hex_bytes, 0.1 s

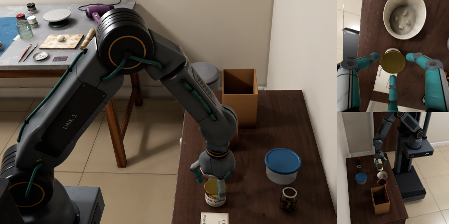R 64 847 752, -3 99 15, 93 8 -35, 69, tips 0 -44 147, 36 21 147, -36 21 147. Camera 921, -5 61 79, 100 8 0

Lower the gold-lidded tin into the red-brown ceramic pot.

7EE80383180080080096E800800800800800800800800800
